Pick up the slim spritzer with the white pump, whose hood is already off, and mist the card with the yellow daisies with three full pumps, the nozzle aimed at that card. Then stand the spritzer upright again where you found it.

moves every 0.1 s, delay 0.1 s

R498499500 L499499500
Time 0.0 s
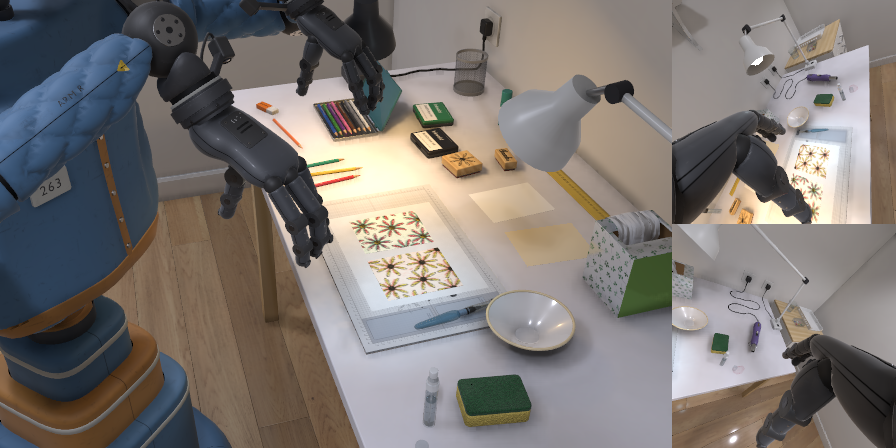C536 R481616413500600500587500451096t517487622i529606624m506607625r482607621e402592377 L498629519500600500413500549096t517513622i529394623m506393625r482393621e479622597

Lt507496501i500497499m500499500
L498498500t537474501i501488494m500491498r500496499
Lt558444488i503473483m500475493r499487495
Lt550419468i504469476m500467487r497473485
Lt511412454i503476481m500470484r497470480
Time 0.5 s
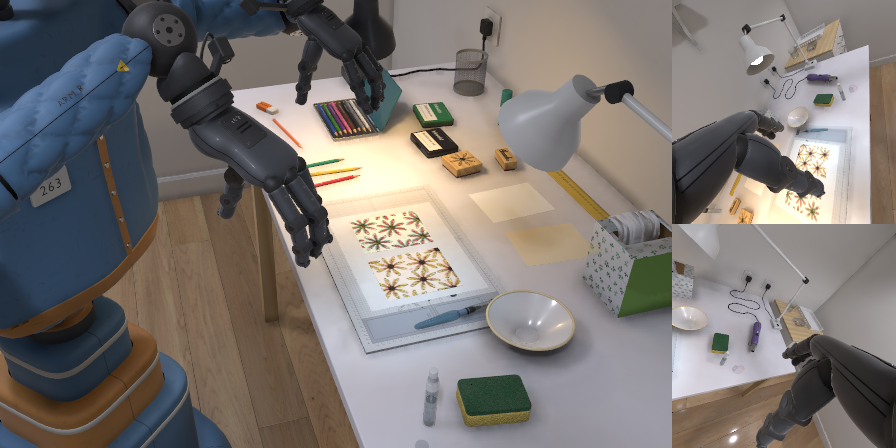C536 R481616413500600500587500451096t517487622i529606624m506607625r482607621e402592377 L498629519500600500413500549083t567476618i531378615m506375621r481384618e479622597

Lt483436463m500479484
Lt481469482m500491491
Lt490492497i500501500m500499498r500498498
Lt496508507i497525519m500521514r501509508
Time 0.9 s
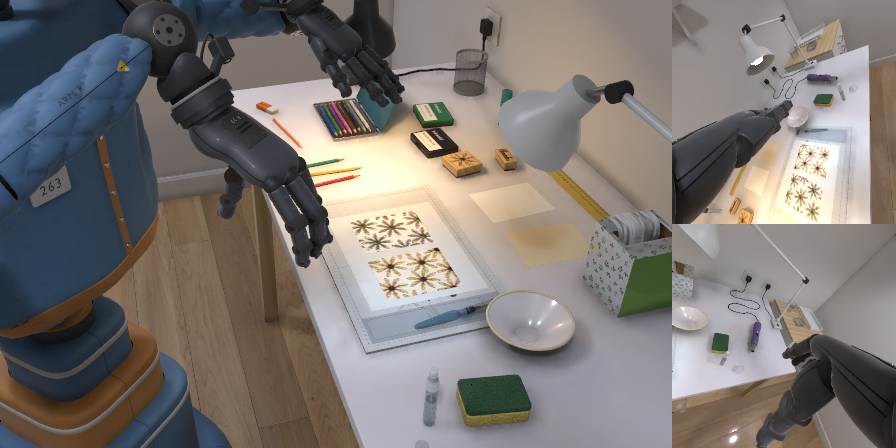C536 R481616413500600500587500451096t517487622i529606624m506607625r482607621e402592377 L498629519500600500413500549029t564401576i533360600m506350604r478358600e479622597

Lt491522513i494557528m500573517r505551520
Lt480535511i492580520m500598483r508590498
Lt468543501i493568505m500577456r507585459
Lt470536494i496538496m500533456r503547451
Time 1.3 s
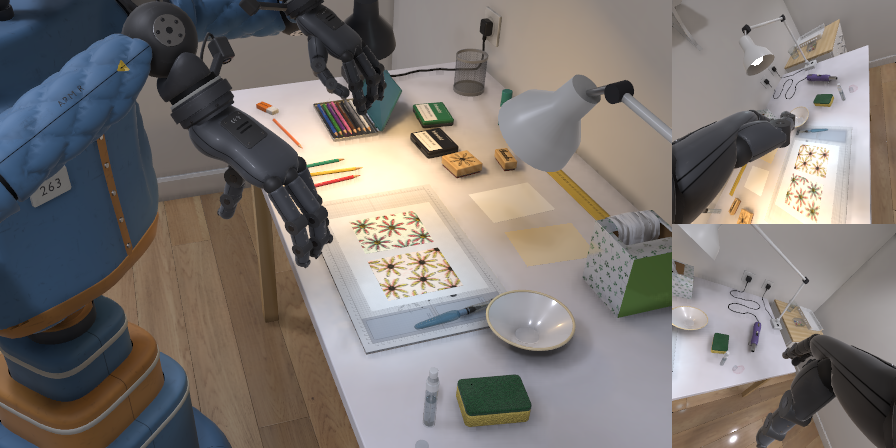C536 R481616413500600500587500451096t517487622i529606624m506607625r482607621e402592377 L498629519500600500413500549000t549426589i526427629m506441608r485433612e479622597

Lt482520494r500512470
Lt491508494i500501500m500501494
Lt490505494i501492504r500500495
R503501496503500498500t500506502i499494501m500494500r501494500 L502501501498500498500t491504495i501491504r500500496
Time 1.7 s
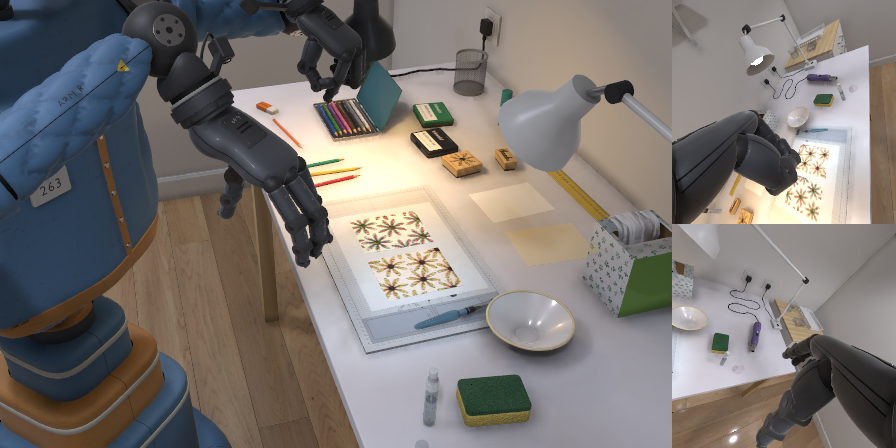C536 R481616413500600500587500451096t517487622i529606624m506607625r482607621e402592377 L498629519500600500413500549000t535452587i523461620m506456575r487460570e479622597

R509505492508500495500t500511502i499489501m500488500r501488500 L508504503495499496500t491503494i501490504
R513509489512499492500t500512501i499488501m500488500r501488500 L511507504493499494500t491504496
R515510488514499490500t500512500i499488500m500488500r501489500 L513507503492499493500t492504494
R516511488515499489500t500510500i499488500m500488500r501488500 L514506501492499492500t492504496i501488505
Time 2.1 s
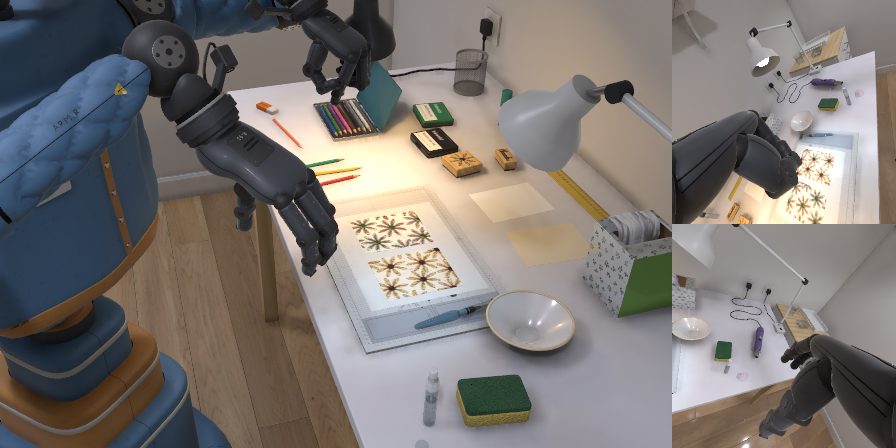C536 R486619410508599513587499451079t517499624i528594625m506595625r483595621e398600373 L503632519506599492413509548000t534455586i523462620m506456575r487460567e471620607

R516511488515499489500t500511500i499489500m500488500r501488500 L515506500491498491500t492504495
R516511488515499489500t500512500i499489500m500488500r501488500 L515506498490498491500
R515510490516499489500t500511500i500495500m500493500r501494500 L514504496490499491500t493505495
R515511491516499489500t500503500i500495500m500495500r500495500 L514503494490499491500i501485506
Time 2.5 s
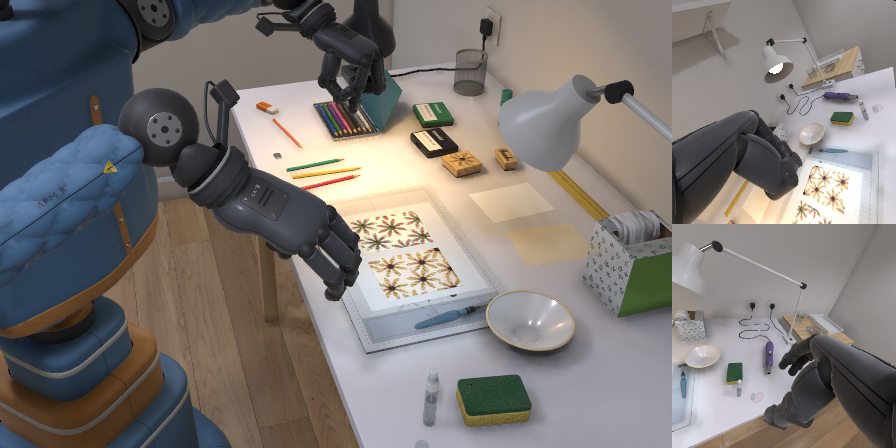C536 R494624406524591535588496452050t517513624i526579625m506580625r484580621e393611370 L511635518519596479414526543000t535456585i523464619m506456575r487460567e462608616

R515511491516499489500t500502500i500497500m500496500r500497500 L513503493490499491500
R515511492515499489500t500499500i500499500m500499500r500497500e493522499 L512503493490499492500i501485506
R514510493515499489500t500507499i500496499m500498499 L512502492490499492500i501484506
R514510494516499489500t500502500i500499500m500499500 L511501492490499491500t494505495
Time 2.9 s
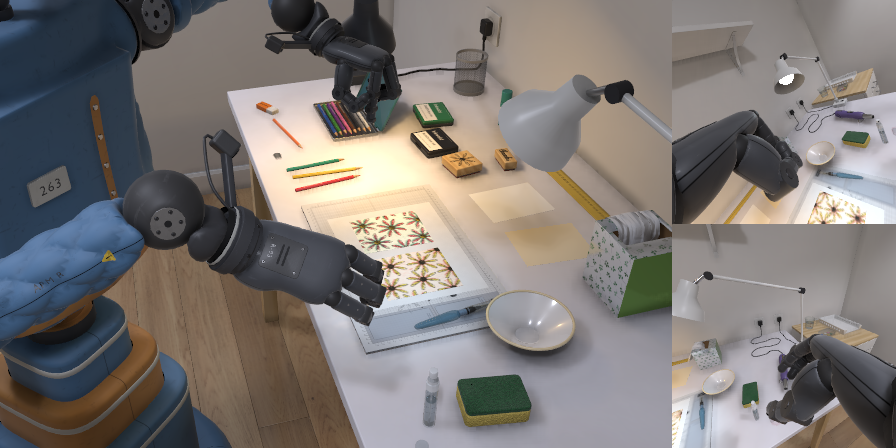C536 R502629403537575555588492453044t517516624i526576625m506576625r485576621e390621369 L517637514531589465418543537000t535456585i523464619m506456575r487460567e461606616

R515512495516499489500t500505500i500497500m500498500 L511501492490499491500i501483507
R516512495515499489500t500499500i500501500m500500501 L511502491490499491500
R516511495515499489500 L511501490490498491500t495503496
R516511496516499489500 L511501490491498491500t498501498i500498501
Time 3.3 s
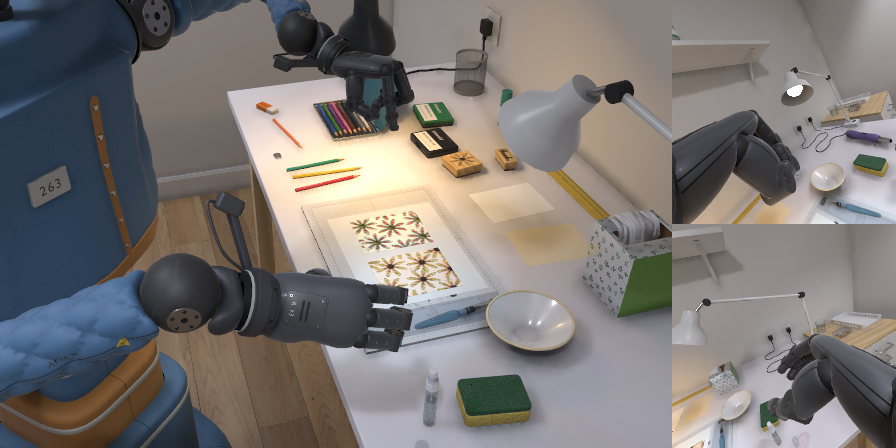C536 R509633401546553572587489452039t517519624i526574625m506575625r485576621e391633373 L523637510542578453424558528000t529459582i524449625m506456575r487460567e463616615

R517512496516500490500 L512501490491499491500t498500498i500502500
R518513497515500490500 L511501488490499491500t497500498
R518513498515499489500 L511500488490498491500t497499498i500503499
R518513498515499489500 L511500488491499492500
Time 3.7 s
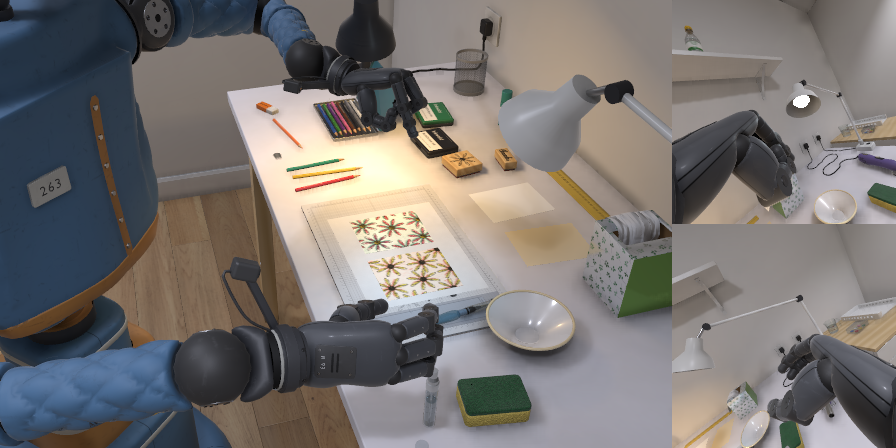C536 R518638399551526582586487450041t517518624i526575624m506575625r485576621e398646384 L529638504552564444431571517000t527459582i524451625m506456575r487460567e463635609

R519514499515499489500 L511500487491499492500t499498498
R518513500513499491500 L510499488492499493500t499498499i500499500
R516511501511500493500 L508499489494499494500t500499499i500499500
R511506501508500494500 L506499491495499495500t500499499
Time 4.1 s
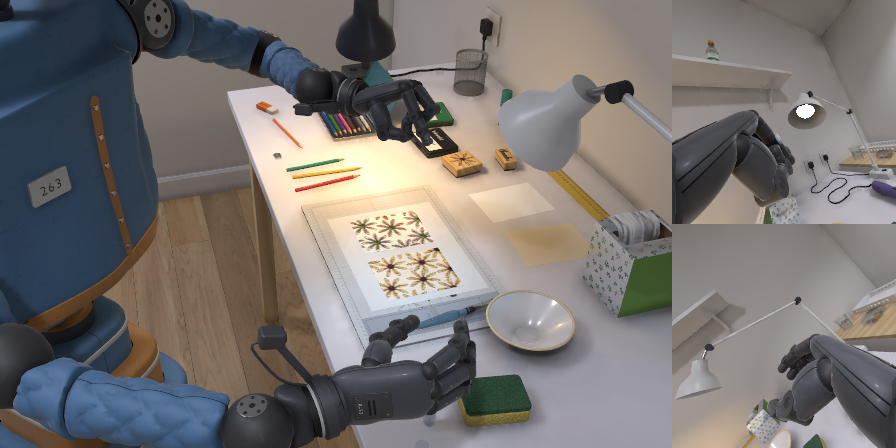C536 R527644398552500585584485449041t517518624i526575624m506575625r485576621e411647400 L535638499560551438439579506000t525458581i523453624m506456575r487460567e462651600

R504504503504500497500 Lt500499499i500498501
hold
L498498500i500499500
hold
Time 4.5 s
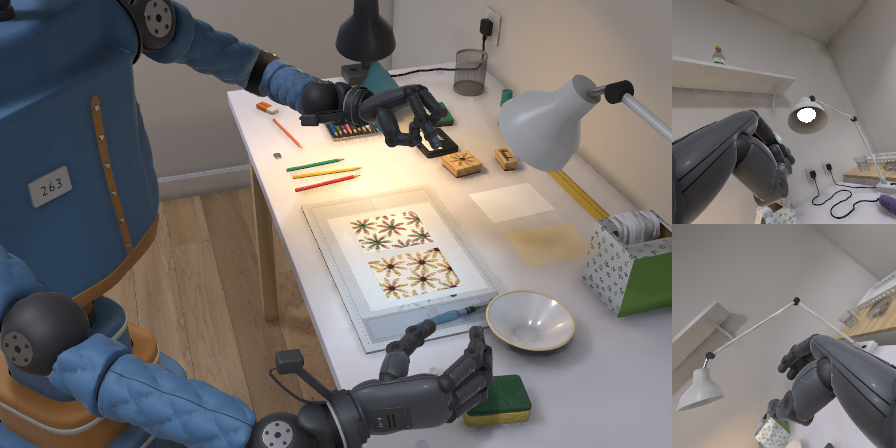C536 R529645399552493585584484448041t517518624i526575624m506575625r485576621e415644403 L536638497561546436442581503000t525457581i524452624m506456575r487460567e461654598

hold
Li500498501
L498498500
L498497500i500499500
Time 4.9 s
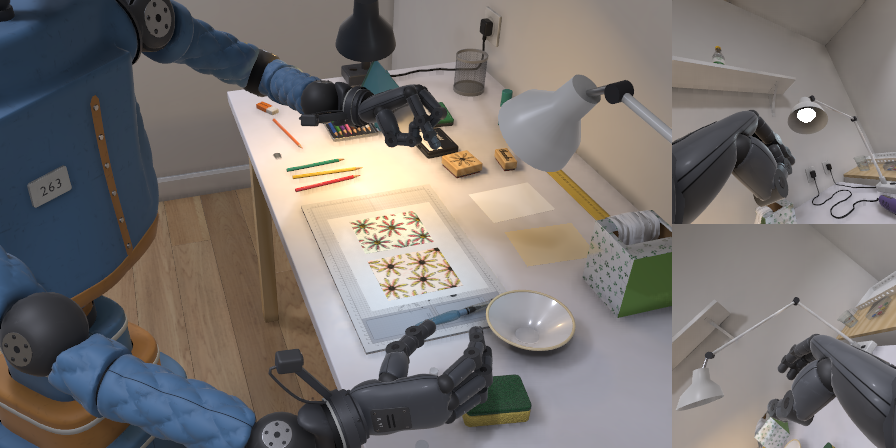C536 R529645399552494585584484448041t517518624i526575624m506575625r485576621e415644403 L536638497561547436442581503000t525457581i524452624m506456575r487460567e461654598

hold
hold
Li500498501
R498501500e504498502 L499501500e499507496
R498507500e504508503 L499507500i500499500e495522491
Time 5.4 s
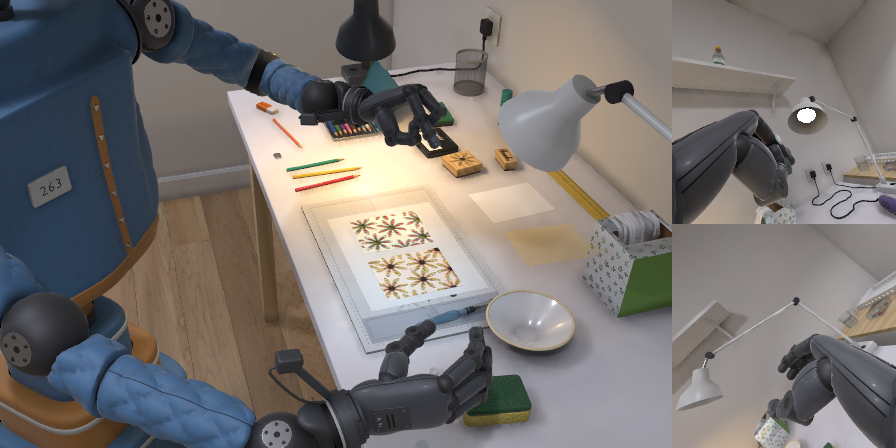C536 R529645399552494585584484448041t517518624i526575624m506575625r485576621e415645403 L536638497562546436442581503000t525457581i523453624m506456575r487460567e461655597

R498514501e503521504 L499514499e492535487
R499521500e503528504 L499520499e491541485
R499525499e504529504 L499524499500500500500e489543485
R498524500e503531503 L499524500i500498501e492539487
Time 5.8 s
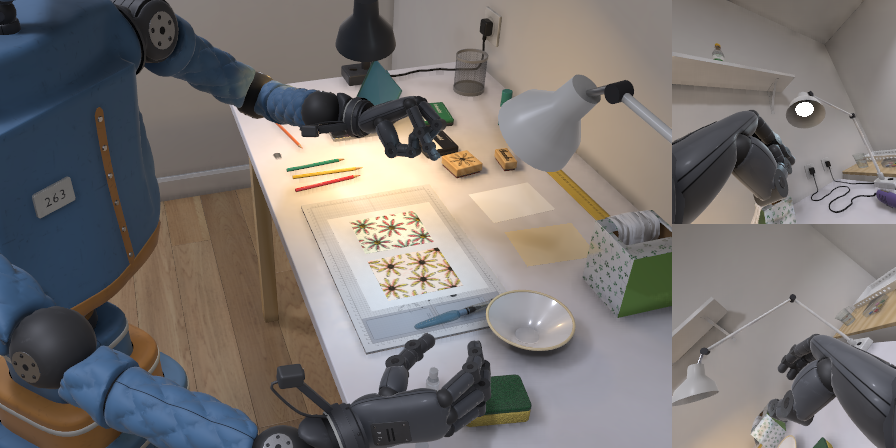C536 R530654399552494585584485448041t517518624i526575624m506575625r485576621e416656405 L536646496561547436441581503000t525457581i523453624m506456575r487460567e456672592

R498519501e501532502 L499520500e496533490
R497519500e501531501 L499519500i500499500e497531491
R498519500e502530501 L499519500e497530491
R498518500e502530501 L498518500e498529492
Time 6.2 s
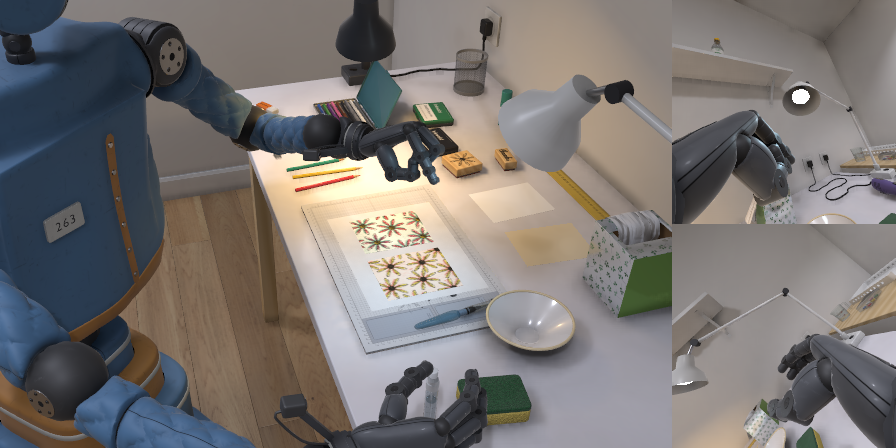C536 R530664399552494585584485448041t517518624i526575624m506575625r485576621e416672405 L536656496561547436441581503000t525457581i523453624m506456575r487460567e454686588

R498518500e502530502 L498519500e498529492
R498518500e502529502 L499519500i500498501e498529491
R498517501e502529502 L499518500e498529490
R498517501e502529502 L498517500i500499500e498529490
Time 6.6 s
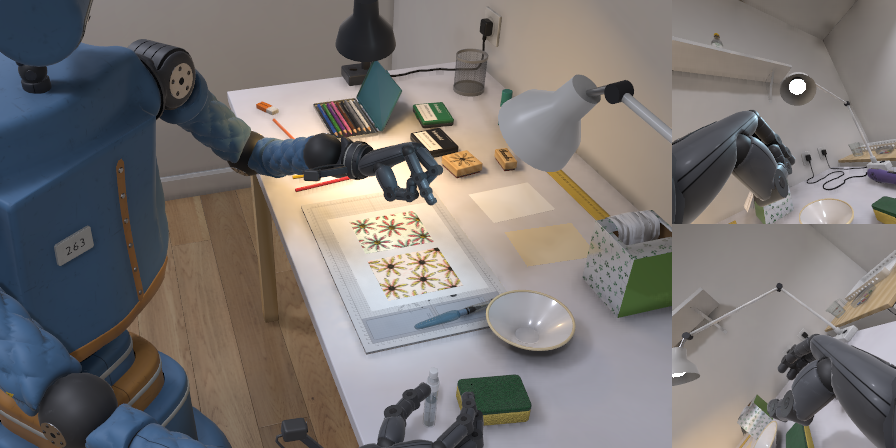C536 R530673399552494585584485448041t517518624i526575624m506575625r485576621e416686406 L536665496561547436441581503000t525457581i523453624m506456575r487460567e452699585

R498514501e503528502 L498515500e499528490
R497509500e503526501 L498509501e502526490
R500499502e502497499 L500499502500500500500
Re503497499 L500501502i500498501
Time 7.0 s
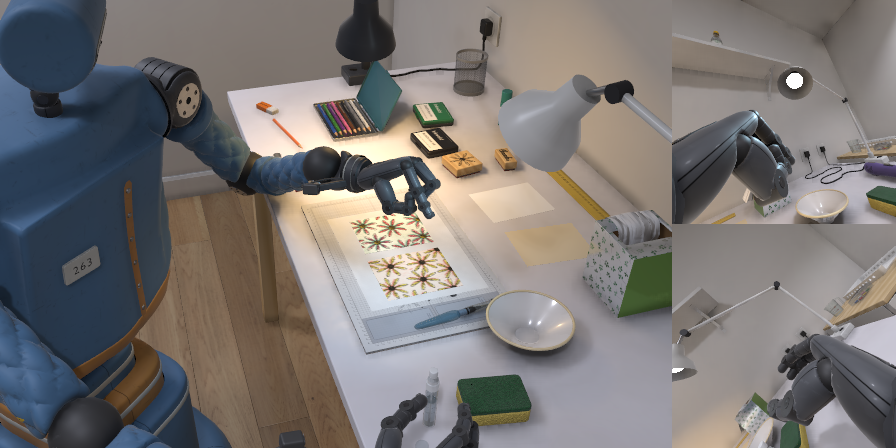C536 R528673399552493585583482448041t517518624i526575624m506575625r485576621e416692407 L536669496561547436442581503000t525457581i523453624m506456575r487460567e452704584

R501509499
Li500499500
R499500500
hold
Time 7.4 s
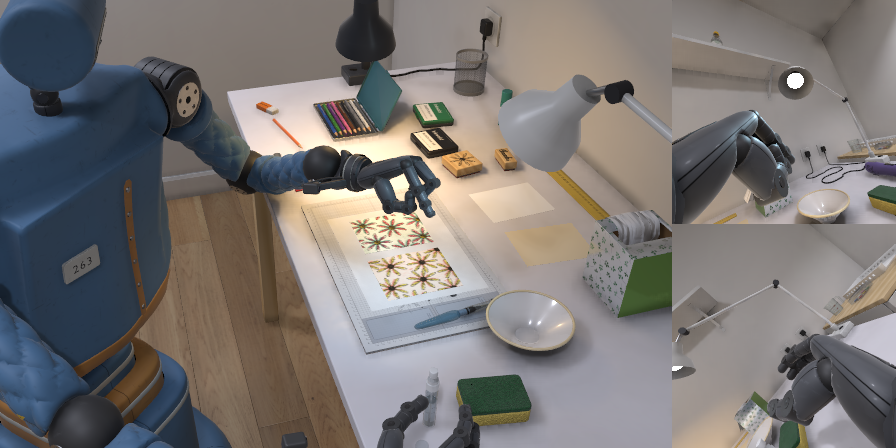C536 R529677399552493585584484448041t517518624i526575624m506575625r485576621e416692407 L536670497561547437442581504000t525457581i523453624m506456575r487460567e452704584

Le505494506
Li500498501e511485515
L499499501
Li500499500
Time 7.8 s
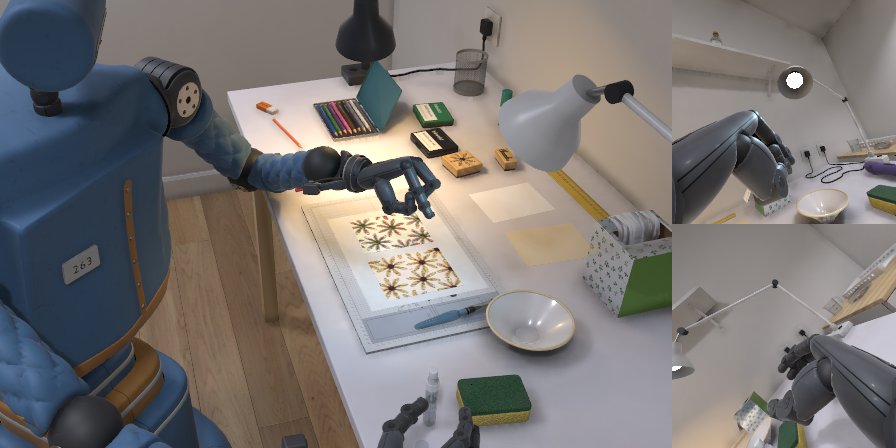C536 R529678399552493585584484448041t517518624i526575624m506575625r485576621e416692407 L536670496561547437442581504000t525457581i523453624m506456575r487460567e452703585

hold
hold
hold
L500499502500501500500i500498501
L498499507501504501500
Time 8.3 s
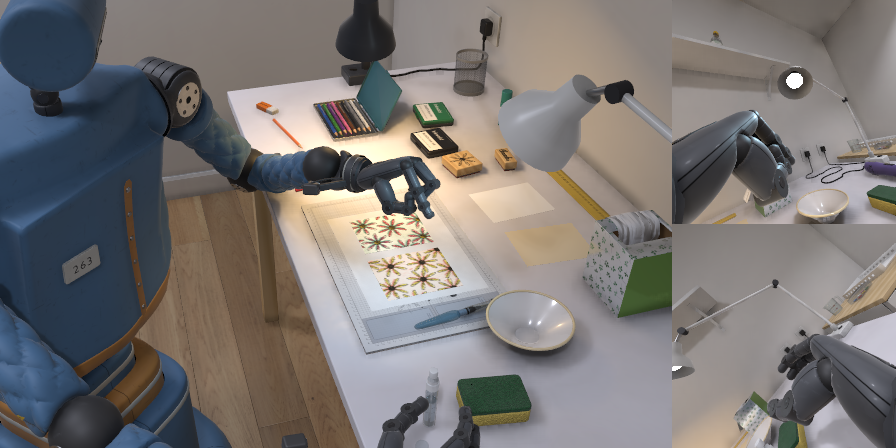C536 R529678399552493585584484448041t517518624i526575624m506575625r485576621e416692407 L536670496561547437442581504000t525457581i523453624m506456575r487460567e452703585

L496499513503506502500i500499500
L494498514504508502500
L494498513503508502500
L495498513503508502500
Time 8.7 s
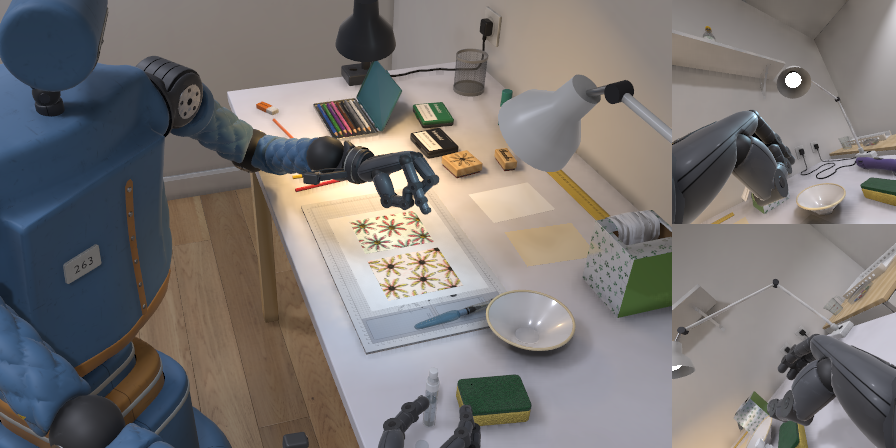C536 R529678399552494585584484448041t517518624i526575624m506575625r485576621e416692407 L534670501554551433440579513000t525457581i523453624m506456575r487460567e454691599

L495498512503508501500i500498501
L497498508502505501500
L498499502i500499500
hold
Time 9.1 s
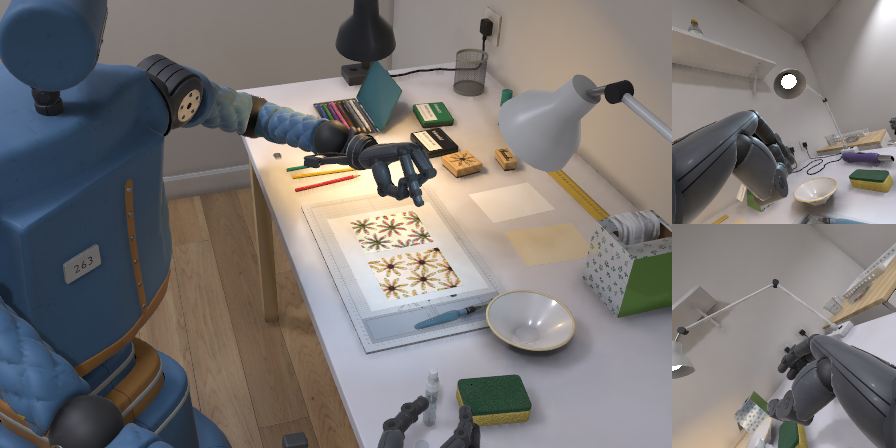C536 R529678399552494585584484448041t517518624i526575624m506575625r485576621e416692407 L533670506546555430440577521000t525457581i524452624m506456575r487460567e454682606

hold
R494510509
R489523519e488516508 Li500498501
R488531525e484519510
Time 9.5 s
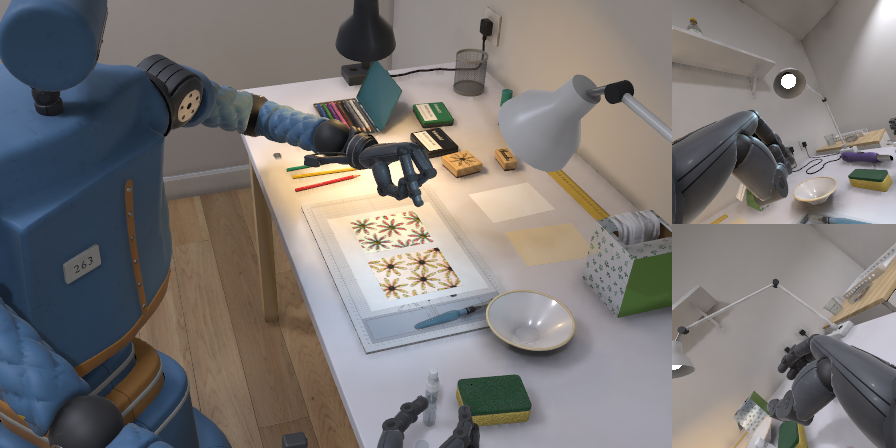C536 R528681402552494585584485448041t517518624i526575624m506575625r485576621e413696409 L533670505546555430440577521000t525457581i523453624m506456575r487460567e454682606

R489529526e486516510 Li500499500
R493523526e491511509
R498515524e496505506
R504506522e502500502
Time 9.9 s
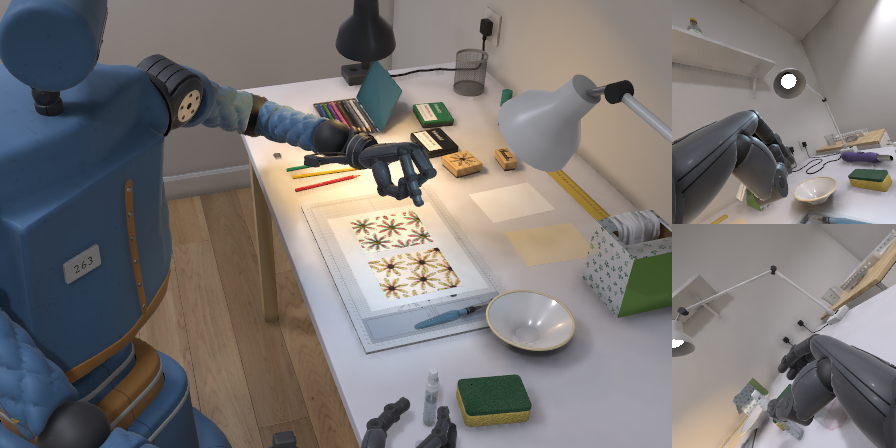C536 R525693413552494585584484448041t517518624i526575624m506575625r485576621e408701413 L533670505546555430440577521000t525457581i523453624m506456575r487460567e454682606

R507501518e506496501 Li500498501
R507497514e508495502
R506497513e507495502 Li500499500
R504498510e506496500
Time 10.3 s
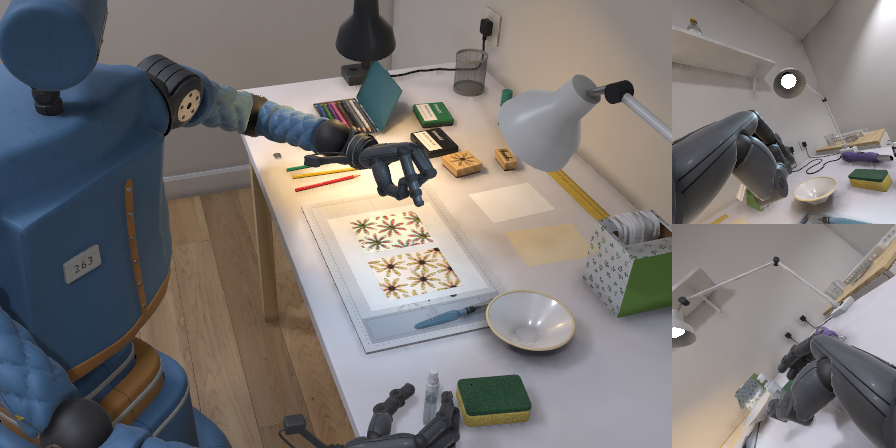C536 R529694421552494585584484448041t517518624i526575624m506575625r485576621e410700414 L533670505546555430440577521000t525457581i524452624m506456575r487460567e454682606

R502497505e504497499
R500498502e503498499
Li500498501
hold
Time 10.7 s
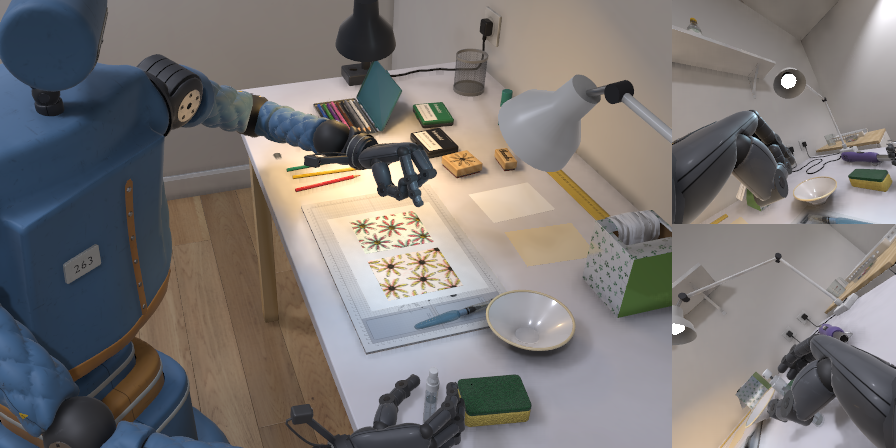C536 R530694423552494585584484448041t517518624i526575624m506575625r485576621e410700413 L533670505546555430440577521000t525457581i523453624m506456575r487460567e454682606

Li500499500
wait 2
R498497500
R497497500 Li500498501
hold
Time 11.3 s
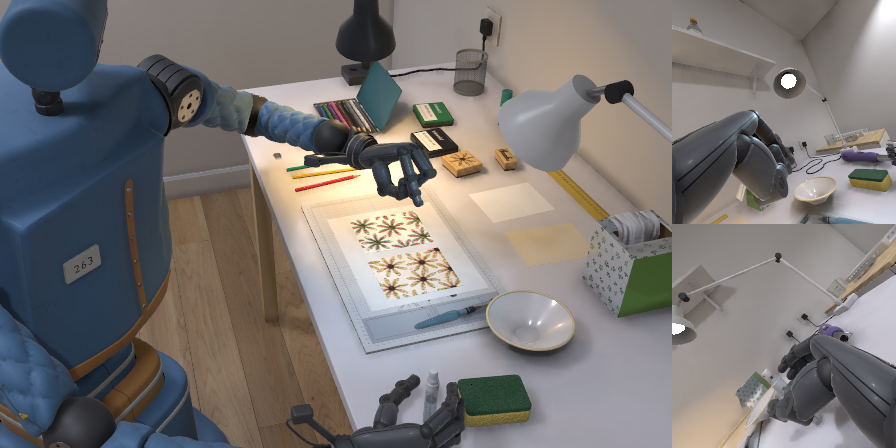C536 R530694423552494585584484448041t517518624i526575624m506575625r485576621e410700413 L533670505546555430440577521000t525457581i523453624m506456575r487460567e454682606

R498498499 Li500499500
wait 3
Li500498501
hold
Li500499500
hold
Rt500504500i500497500m500495499r500496500
R499499500t500505500i500496500m500494499r500495500
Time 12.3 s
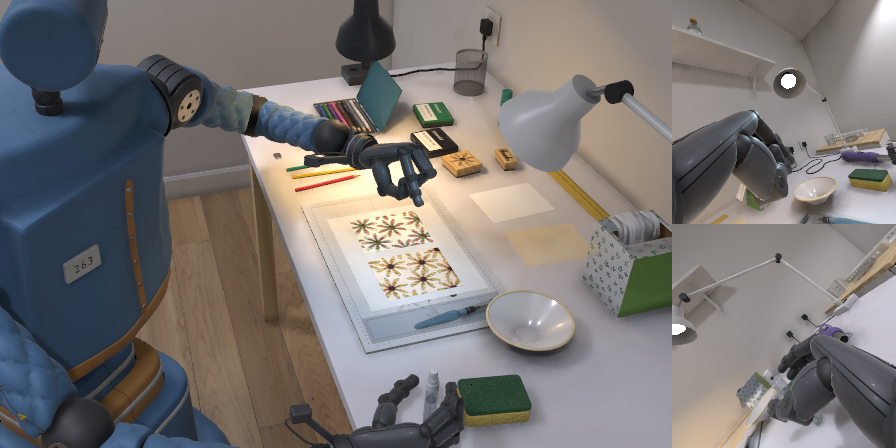C536 R530694423552494585584484448041t517518624i526575624m506575625r485575621e410700413 L533670505546555430440577521000t525457581i523453624m506456575r487460567e454682606

R500499500500500499500t500505500i500496500m500494500r500495500 Li500498501
Rt500504500i500496500m500495500r500494500
Rt500504500i500496500m500495500r500494500 Li500499500
Rt500504500i500496500m500495500r501494500
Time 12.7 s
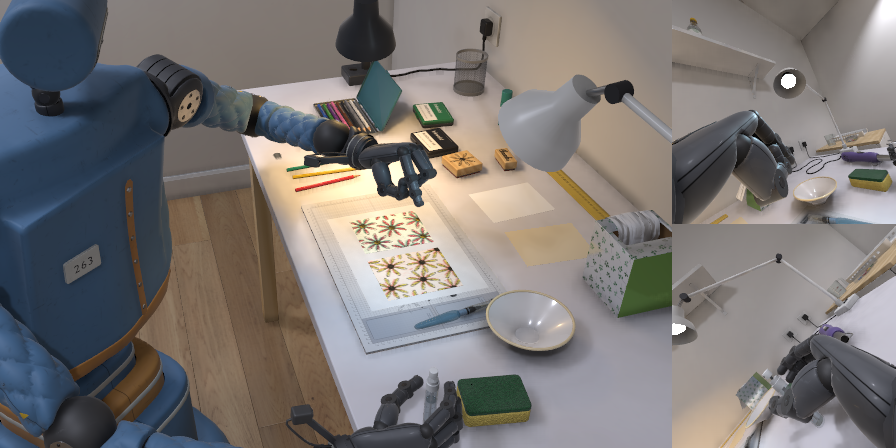C536 R530694423552493585584484448029t517524624i526570624m506568625r486568621e411700413 L533670505546555430440577521000t525457581i524452624m506456575r487460567e454682606

Rt500504500i500496500m500495500r501494500
Rt500504500i500496500m500495500r501494500
Rt500504500i500496500m500495500r501494500 Li500498501
Rt500504500i500496500m500495500r501494500
